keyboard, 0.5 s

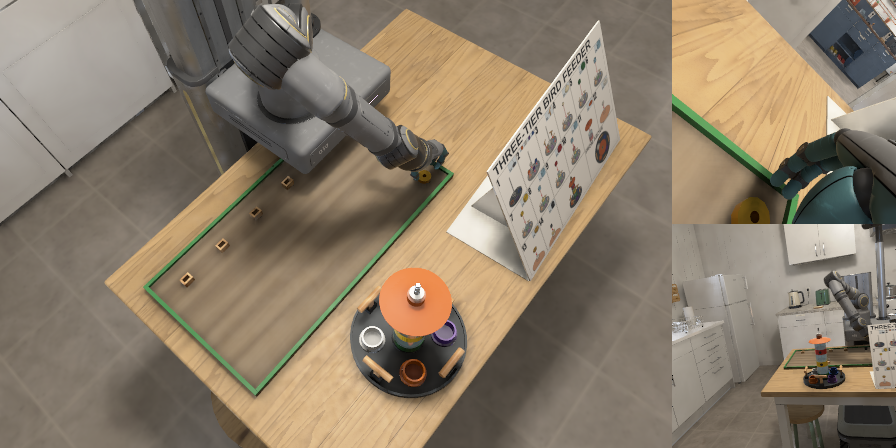R 130 953 633, 0 100 0, 78 0 63, 39, tips 13 13 105, 20 65 106, 5 65 106. Base. Camera 1001, -6 88 47, 100 7 0

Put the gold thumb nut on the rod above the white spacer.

> a1 f21 w1 x1
